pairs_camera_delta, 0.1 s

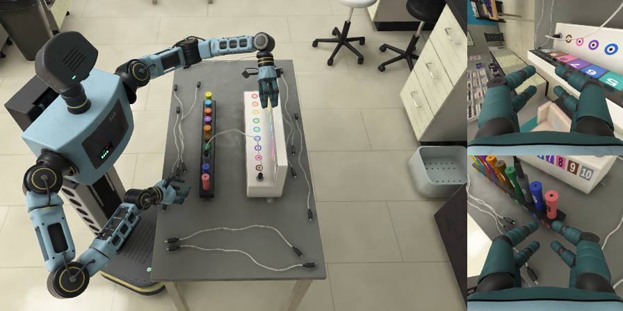R -189 120 1366, 52 -9 85, 68 64 -35, 19, tips 19 -17 131, 19 18 131, -19 17 131, -19 -17 131. L 131 -191 1356, 9 99 5, -9 -4 99, 28, tips 19 22 131, 19 -22 131, -19 -22 131, -19 22 131. Base. Camera 1306, 0 -58 -82

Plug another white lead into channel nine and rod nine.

R: position x=+0 y=+0 z=+0 grip=+1 thumb thumb_x=+0 thumb_y=-1 thumb_z=+0 index index_x=+0 index_y=+0 index_z=+0 middle middle_x=+0 middle_y=+0 middle_z=+0 ring ring_x=+0 ring_y=-1 ring_z=+0 | L: position x=+0 y=+0 z=+0 grip=-1 thumb thumb_x=+0 thumb_y=+0 thumb_z=+0 index index_x=+0 index_y=-1 index_z=+0 middle middle_x=+0 middle_y=+0 middle_z=+0 ring ring_x=+0 ring_y=+0 ring_z=+0 | base forward=+14 left=+8 turn_left=-6.5
